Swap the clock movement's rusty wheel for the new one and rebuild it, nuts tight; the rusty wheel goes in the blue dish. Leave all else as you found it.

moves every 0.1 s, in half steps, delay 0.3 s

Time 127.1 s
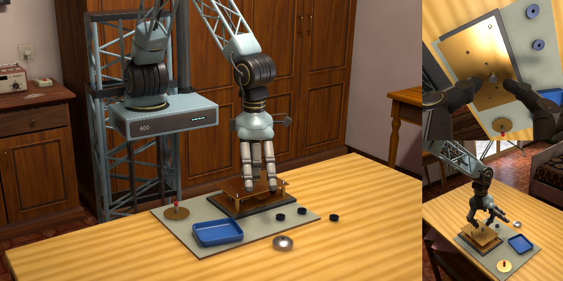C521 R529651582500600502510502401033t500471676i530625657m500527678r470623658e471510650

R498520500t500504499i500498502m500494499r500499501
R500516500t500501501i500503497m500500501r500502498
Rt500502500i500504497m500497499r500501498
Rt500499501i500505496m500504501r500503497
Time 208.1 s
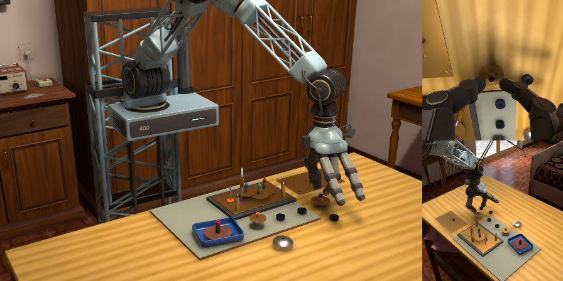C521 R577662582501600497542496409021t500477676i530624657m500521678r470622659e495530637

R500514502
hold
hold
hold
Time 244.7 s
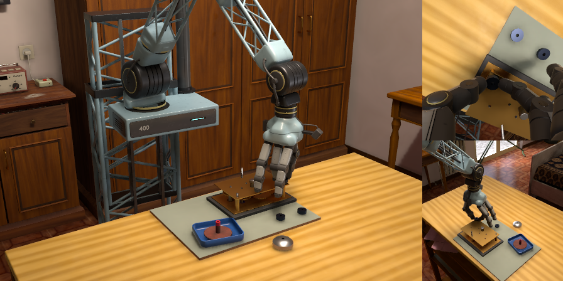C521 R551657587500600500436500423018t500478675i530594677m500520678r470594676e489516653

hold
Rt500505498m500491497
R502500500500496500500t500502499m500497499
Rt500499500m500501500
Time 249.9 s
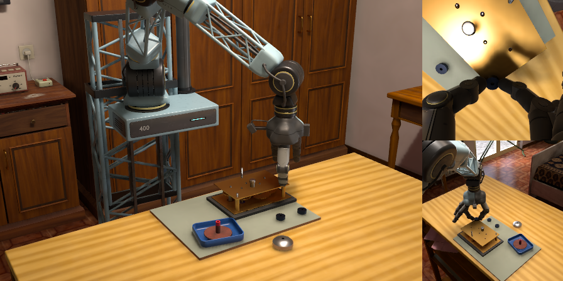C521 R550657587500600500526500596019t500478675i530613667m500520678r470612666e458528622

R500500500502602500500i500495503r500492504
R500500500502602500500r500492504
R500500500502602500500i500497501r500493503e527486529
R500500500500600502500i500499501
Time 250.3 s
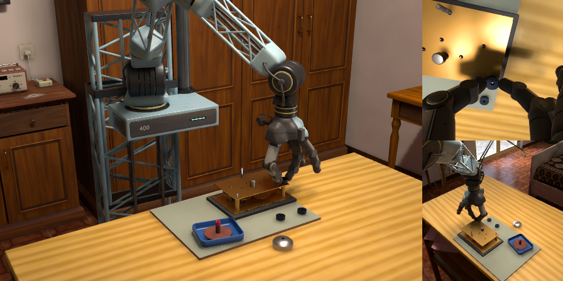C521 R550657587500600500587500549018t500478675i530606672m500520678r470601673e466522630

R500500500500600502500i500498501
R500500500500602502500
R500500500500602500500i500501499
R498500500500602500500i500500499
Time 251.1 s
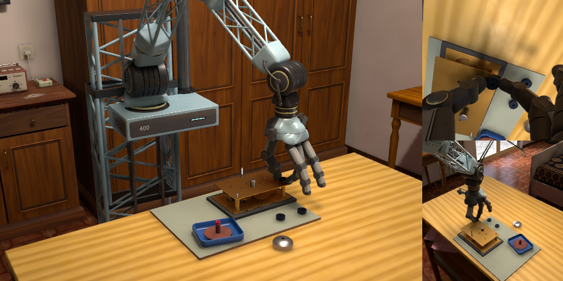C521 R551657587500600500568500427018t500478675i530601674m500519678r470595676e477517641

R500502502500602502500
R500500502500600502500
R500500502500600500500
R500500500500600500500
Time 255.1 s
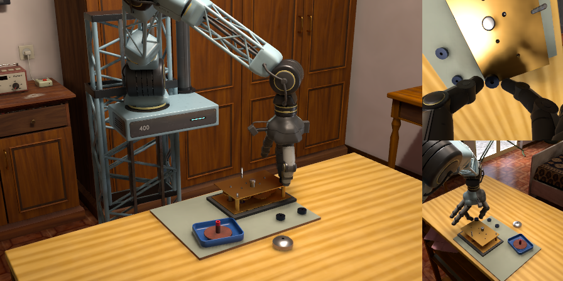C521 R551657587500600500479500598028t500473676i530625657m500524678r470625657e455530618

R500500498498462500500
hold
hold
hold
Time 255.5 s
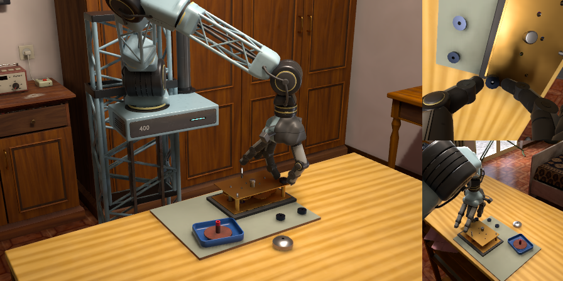C521 R550657587500600500427500569028t500473676i530625657m500524678r470625657e449537611

R500502500t500501500m500498500
R500502500500502500500t500504500m500495500
R500502500502504500500
Rt500504500m500495500
R500500500500504500500t500504500m500500501
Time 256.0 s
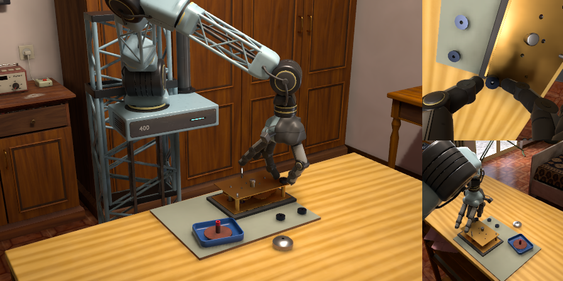C521 R550657587500600500427500568028t500473676i530625657m500524678r470625657e449537611

R502500500500510500500t500501500m500497499
R500500500500542500500t500503499i500496503m500492497r500497503
R500502500500576500500t500506497i500493506m500486494r500493506
R500500502500598500500t500507497i500492506r500493506e527468533
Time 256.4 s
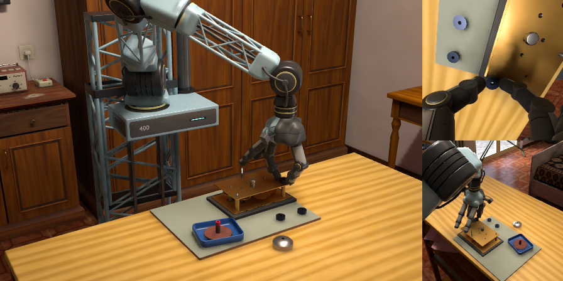C521 R550657587500600500429500570021t500477676i530625657m500521679r470625657e449537611

R500500500502602500500t500508497i500492506m500486495r500492506
R500500498502602500500i500492506m500487496r500492506
R500498500502600502500i500492505r500492506
R500500500502600502500t500507498i500492505r500492505
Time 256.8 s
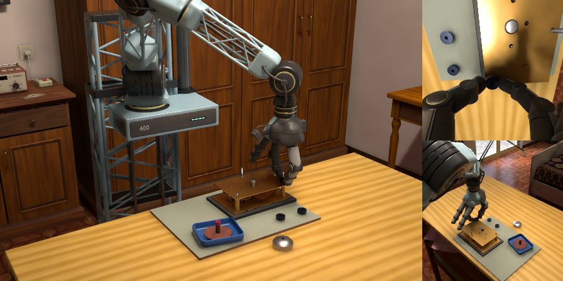C521 R550657587500600500474500597018t500478675i530617663m500519677r470618662e454531617

R500500500502602502500i500492505r500492505
R500500500500602500500i500492505r500493504
R500500500500600500500i500492505r500493504
R500500500502600500500i500491504r500494503e527482529
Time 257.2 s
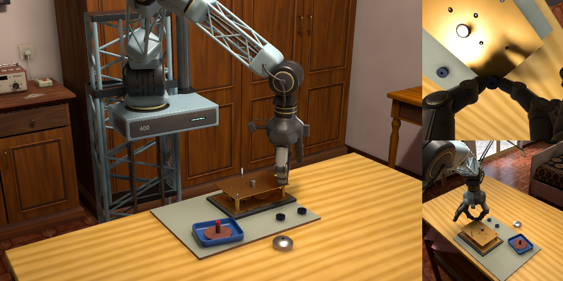C521 R550657587500600500543500590018t500478675i530608669m500519678r470608670e461525625

R500500500502602502500i500493503r500495503
R500500500502602502500i500495502r500496502
R500500500500600502500
R500500500500600500500
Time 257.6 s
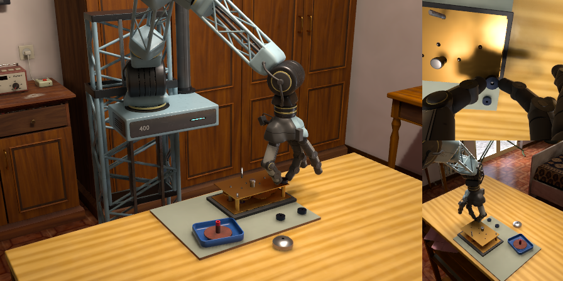C521 R551657587500600500587500549018t500478675i530599674m500519678r470601673e466522630

R500500500500602500500
R500500502502602500500r500498500e526492525
R500502502502600500500
R500502502502600502500r500498501
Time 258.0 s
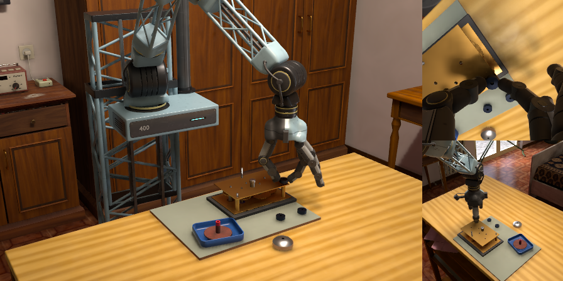C521 R551657587500600500598500481018t500478675i530595676m500519678r470597675e472519637

R500500502500602502500
R500500502500602502500
R500500502500594500500
R500502502500562500500
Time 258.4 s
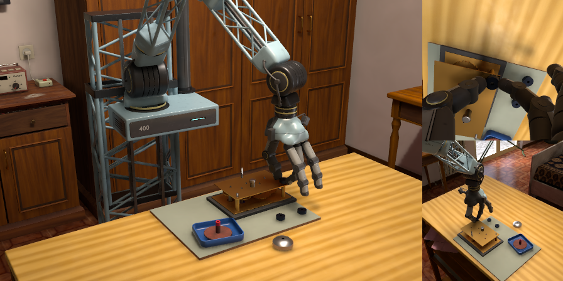C521 R551657587500600500555500416018t500478675i530595676m500519678r470595676e480517644

hold
hold
hold
Rt500503499m500493498
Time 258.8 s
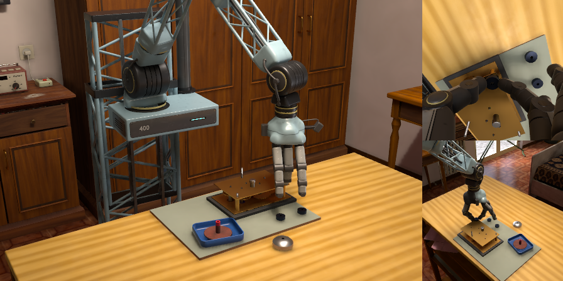C521 R551657587500600500505500400018t500478675i530595676m500519678r470595677e483516648

R500502502500496500500t500499500m500499500
R500500502500494500500m500501500
R500500502500488500500t500499500
R500500500500458500500t500499500m500500499
R498500500500424500500t500498500m500500499e472506473
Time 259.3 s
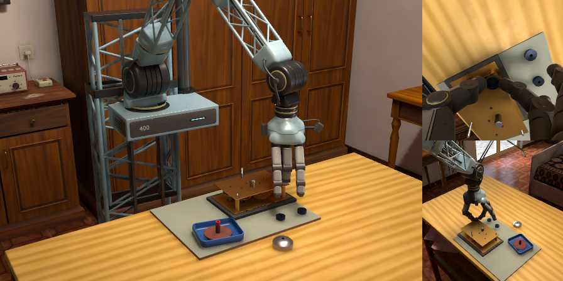C521 R551657587500600500504500400020t500478675i530595676m500521679r470595677e483516648

R498500498500402500500t500497500m500502499
R498500500500398500500t500498500m500502500
R502500500500398500500m500502500
R500500500500398498500t500499500i500510495r500510495
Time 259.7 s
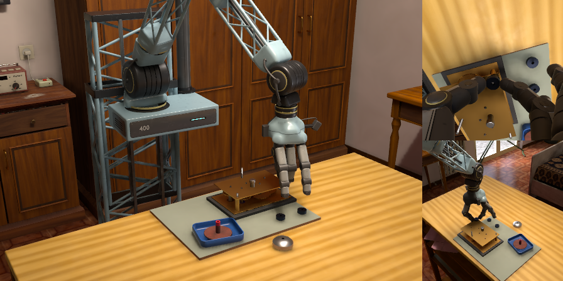C521 R551657588500600500531500405022t500477675i530595676m500522678r470595677e481516645

R498498500500398498500i500517491r500517491
R498498500500398498500t500499500i500517491r500522486
R502500500498400500500i500516489r500518487
R500500500498400500500i500514490
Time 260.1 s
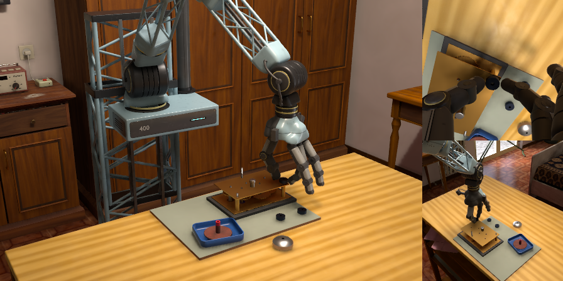C521 R551657587500600500585500448026t500475675i530596675m500524678r470597676e475518639

R500500500500400500500i500511491r500508493
R500498500500398500500t500499500r500505496
R500500498500398498500e464522461
R500498500498398498500i500503497
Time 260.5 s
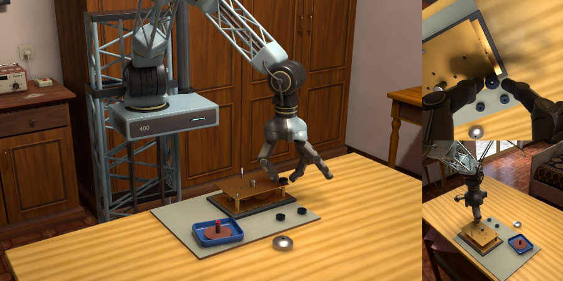C521 R551657587500600500599500516027t500474675i530618663m500524678r470619661e469520634

R498500500498400498500i500503497
R500500500498400500500i500503497
R500502502500400500500
R500500500500416500500i500503497
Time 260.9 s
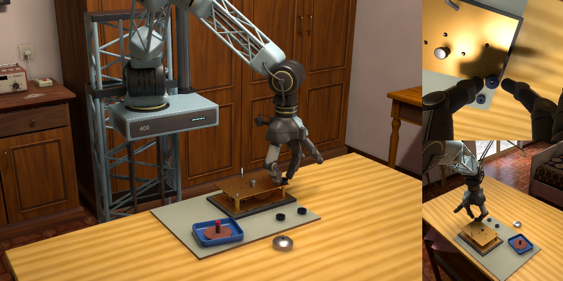C521 R550657587500600500557500582028t500473675i530620661m500524678r470625657e460525625

R500502500500454500500i500503497
Ri500503497
hold
hold
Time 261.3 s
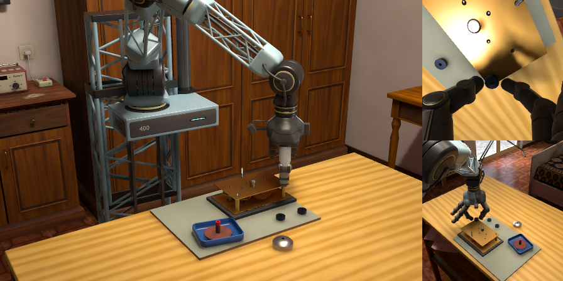C521 R550657587500600500498500600028t500473675i530618663m500524678r470625657e456529619

R498500500i500509492m500499500
R498502500500502500500t500504500i500509492m500495500
R498502500500504500500
R500500500m500495500e495502495
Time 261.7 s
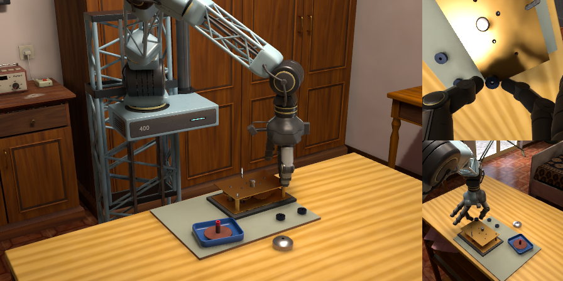C521 R550657587500600500497500600028t500473675i530616664m500524678r470625657e456529619

R502498500500504500500t500504500m500499500
R500500500500510500500t500501500m500498499
R500500500500542500500t500503499i500503498m500493498r500498502
R500500500500576500500t500506498i500498501m500487496r500494505
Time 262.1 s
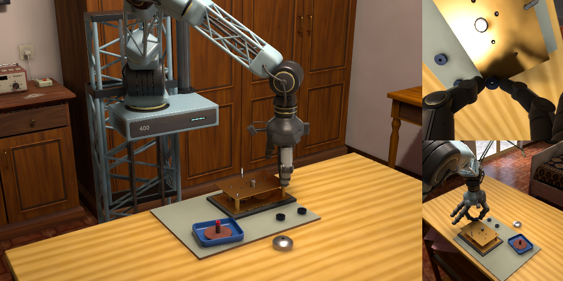C521 R550657587500600500499500600021t500476676i530620661m500521678r470625657e456530619

R500500500502598500500t500507497i500494505m500486495r500492506
R500500500502602500500t500508497i500492506r500492506
R500500500502602500500i500492506r500492506
R500500500500600502500i500492506r500492505
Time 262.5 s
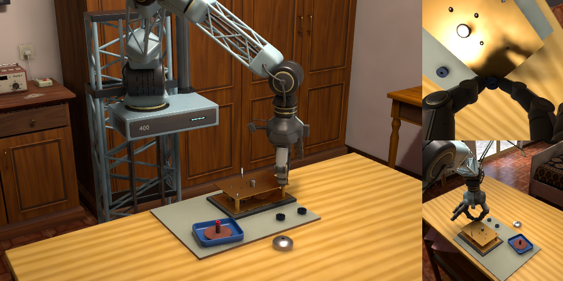C521 R550657587500600500533500594019t500477675i530620661m500519678r470621660e458527622

R500500500500600502500i500492505r500492505e531482532
R500500500502602502500i500493505r500492505
R498500500502602500500i500497502r500492505
R500500500500602500500i500497502r500492505
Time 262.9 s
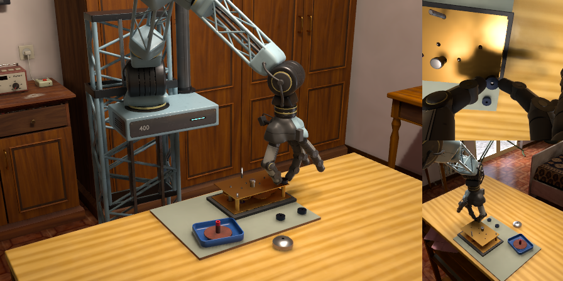C521 R551657587500600500591500542018t500478675i530609669m500519678r470609668e467522631

R498500500500600500500i500501499r500491504
R500500500502600502500
R500500502502602502500r500495502
R500500502500602502500
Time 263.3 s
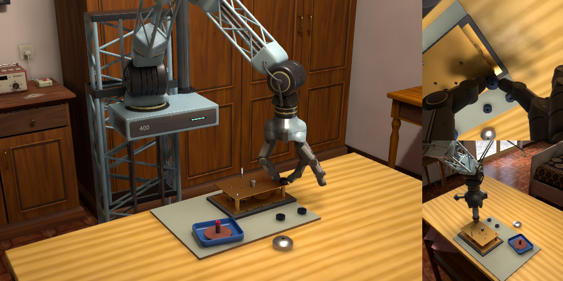C521 R551657587500600500598500481018t500478675i530603673m500519678r470601673e471519635

R498500502500600500500e524492526
R498500502500600500500
R498500502502602500500
R500500502500584500500
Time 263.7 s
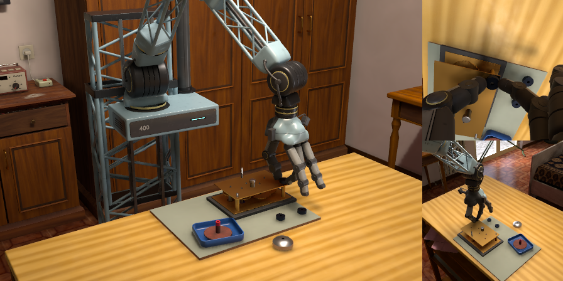C521 R551657587500600500555500417018t500478675i530603674m500519678r470595676e479517643

R500500502500546500500
hold
hold
Rt500505499i500504497m500489497
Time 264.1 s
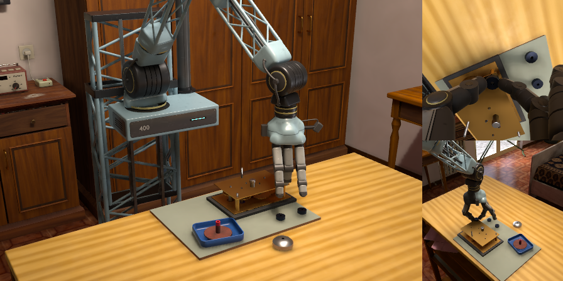C521 R551657587501600500503500400017t500479675i530603674m500519678r470595676e483516647

R500500502500496500500t500502500i500502499m500496499
Rt500499500i500501500m500500499
R500500502500490500500m500500499
R500500500500458500500t500499500m500500499
R498500500500422500500t500498500i500499500m500500499
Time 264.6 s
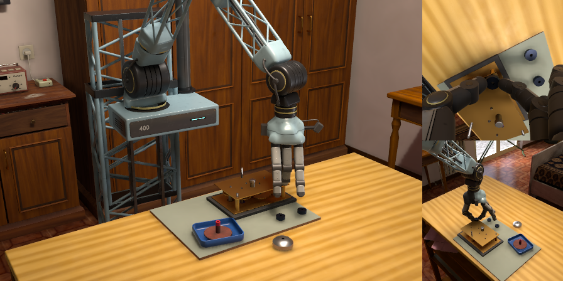C521 R551657587501600500504500400019t500479675i530602674m500520678r470595676e483516647

R498498500500402500500t500497500i500502499m500502500r500504498
R500500500500398500500i500501500m500503500
R500500500500398500500
R500500500500398500500i500504498r500505498
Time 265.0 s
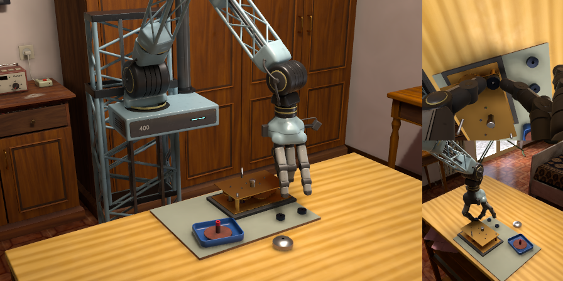C521 R551657587500600500530500405021t500478675i530603673m500522678r470595676e481516645

R500498500498398498500t500499500i500511492r500513493e463510467
R500498500498400498500i500513490r500516490
R498500500500400498500t500499501i500509494r500516489
R500500500500398500500t500499501i500515488r500513490
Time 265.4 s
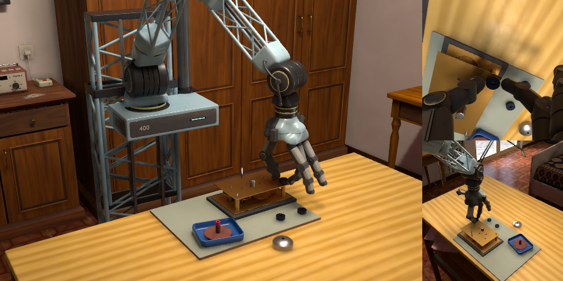C521 R550657587500600500585501447026t500475675i530605672m500525678r470599674e476518640

R500500500500398500500i500512490r500509493
R500500500498400500500t500499500i500507494r500506495
R500498500498400498500i500503497r500504497
R500498500500398498500i500502498
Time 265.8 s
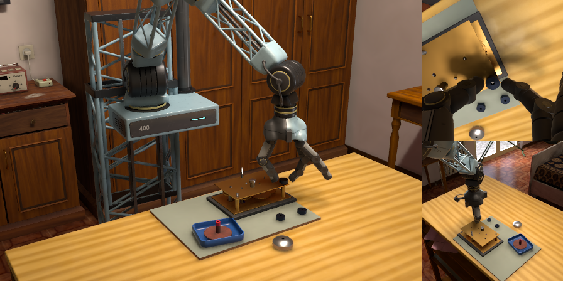C521 R550657587500600500599500515028t500474676i530616664m500525678r470618662e469520633

R498500500500398500500
R500502498498400500500
R500500500498400500500e464530461
R500500500498416498500
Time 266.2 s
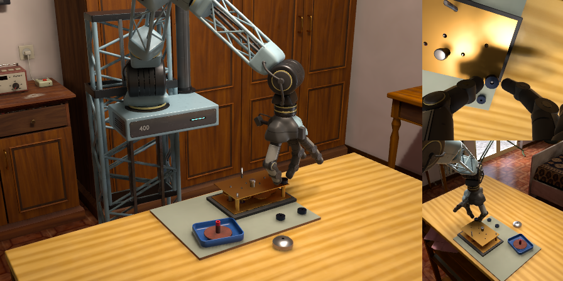C521 R550657587500600500558500581028t500473676i530624657m500525678r470625657e461525625

R498502498500454498500
R502500502500486500500
hold
R500500500
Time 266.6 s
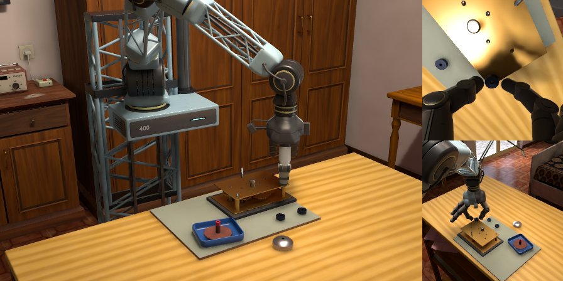C521 R550657587500600500504500600028t500473676i530625657m500525678r470625657e456529620

hold
hold
R500502500500502500500t500503500m500498500
Rt500505500m500496500
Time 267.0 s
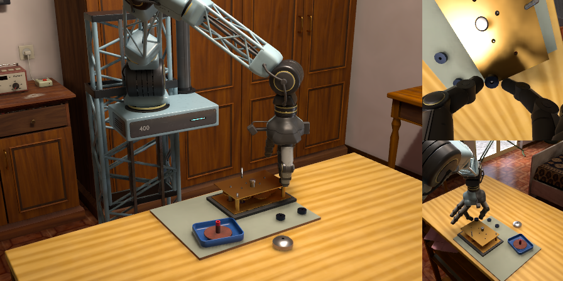C521 R550657587500600500497500600028t500473676i530625657m500525678r470625657e455530619

R498502500500504500500
Rt500505500m500496500
R500500500500504500500t500499500m500496500
R500500500500510500500t500499500m500496500
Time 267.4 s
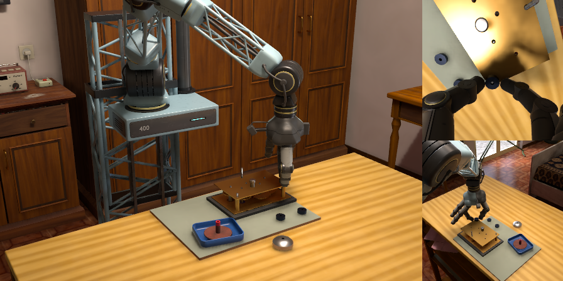C521 R550657587500600500498500600023t500476676i530625657m500522678r470625657e455530619

R500500500502542500500t500504498i500499501m500495498r500499501
R500500500502578500500t500509497i500493506m500490496r500493506
R502500500502600500500
R500500500500604502500i500492506m500489496r500492506
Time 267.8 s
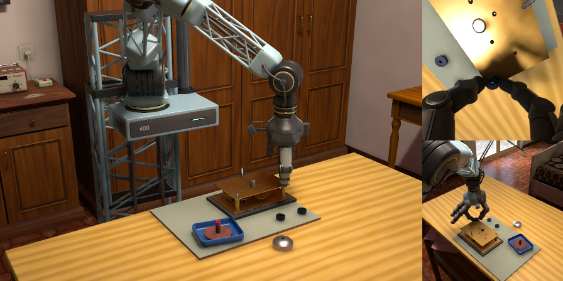C521 R550657587500600500504500600021t500476676i530625657m500520678r470624657e456529619

R500500500500604502500t500509497i500492506m500488495r500492506
R500500500502602502500t500510497i500492506m500486495r500492506
R500500500502602500500t500511496i500492505m500484494r500492505e527484529
R500500500500602500500i500492505r500492505
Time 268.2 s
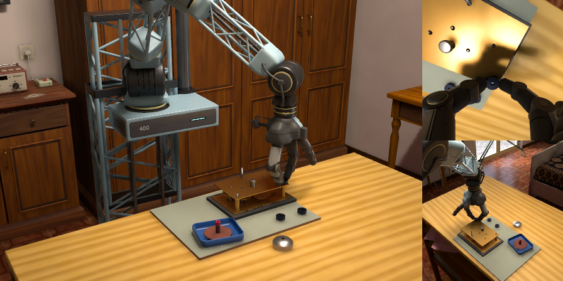C521 R550657587500600500566500575018t500478675i530617663m500520677r470616664e462525626

R500500500500604500500i500492505r500492505
R500500500500604500500i500492505r500492505
R500502500502604500500t500509497i500492505m500486495r500492505
R500500500502602502500
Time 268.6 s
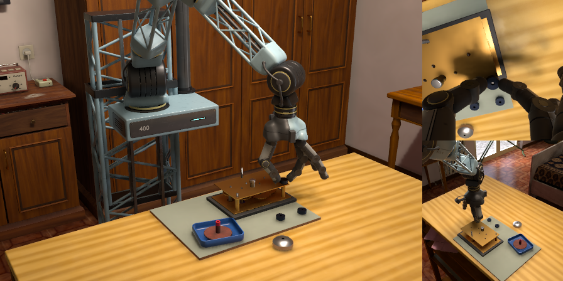C521 R550657587500600500599500513017t500479675i530607670m500519677r470607670e468521633

R500502500502602502500
R500502500500602502500i500500499r500500499e528492525
R500500500500602500500
R498502500500578500500
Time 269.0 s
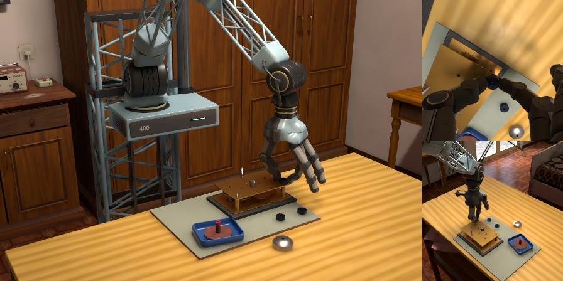C521 R551657587500600500578500437017t500479675i530598675m500519677r470598675e477518641

R500500500500540500500t500505499m500492498
Rt500503499i500505497m500494498r500505497
R498502500i500508496r500508496
Ri500508496r500508496
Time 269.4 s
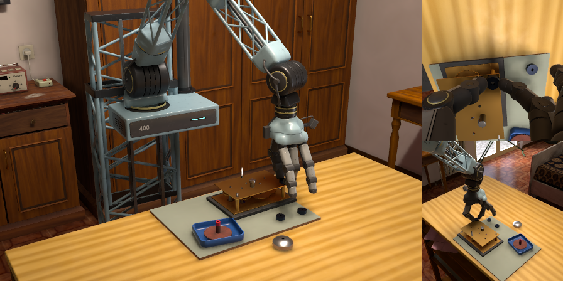C521 R551657587500600500535500406017t500479675i530599674m500519677r470599674e480517645

Rt500503499i500503498m500496498r500503498
Rt500501500i500497502m500498500r500497501
R500500500500498500500t500499500i500495503m500500501r500495503
R500500500500496500500m500501500r500496502
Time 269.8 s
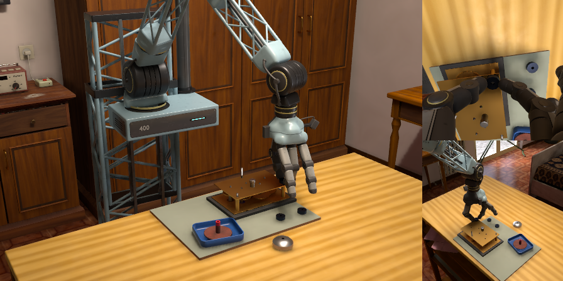C521 R551657587500600500535500406018t500479675i530606670m500520677r470606670e480517645

R500500500500488500500t500499500i500497501
R498500500500454500500t500498500m500501499
R498498500500420500500t500497500m500503500
R498498500500402500500t500497500
R500500500500400500500i500503498m500501500r500503499
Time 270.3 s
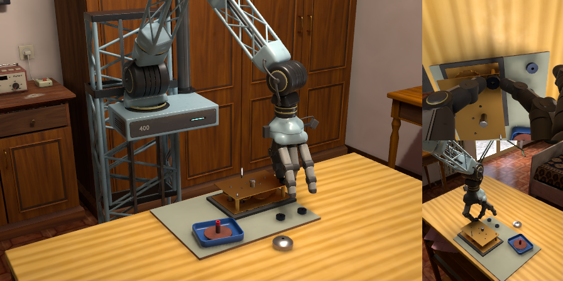C521 R551657587500600500538500408021t500478675i530602673m500522678r470601673e480517644

R500500500500398498500t500498500i500512493m500501500r500512493
R500500498498398498500i500518489r500517489
R500498500498398498500i500516490r500517488
R502498502498400500500i500512491
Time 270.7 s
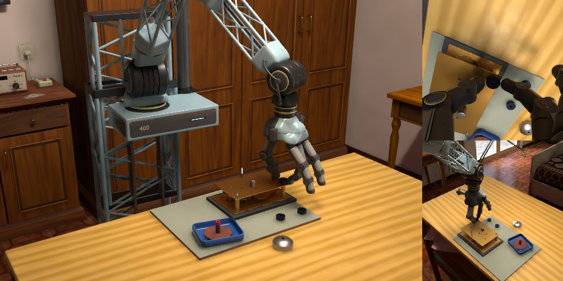C521 R550657587500600500584500446026t500475676i530601673m500524678r470602672e475518640

R500500500500400500500i500507494r500507494
R500500500500400500500r500504497e464520461
R500500498500398498500r500503498
R500500500498398498500i500501499
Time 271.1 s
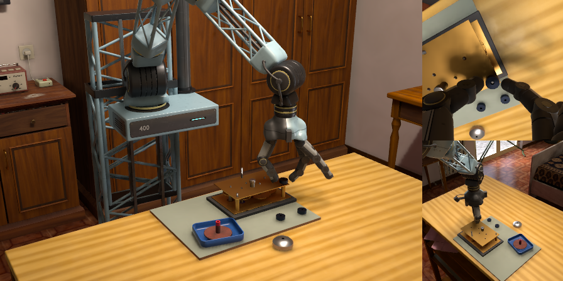C521 R551657587500600500599500515028t500474676i530620661m500524678r470620661e469520634

R498502500498402500500
R500502500500436500500
R500502500500474500500
Ri500501500
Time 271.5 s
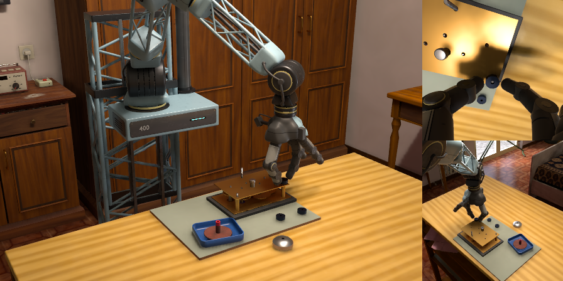C521 R550657587500600500566500576028t500473676i530624657m500524678r470625657e462524626

hold
hold
Rt500503500m500497500
R500502500500502500500t500504500m500496500
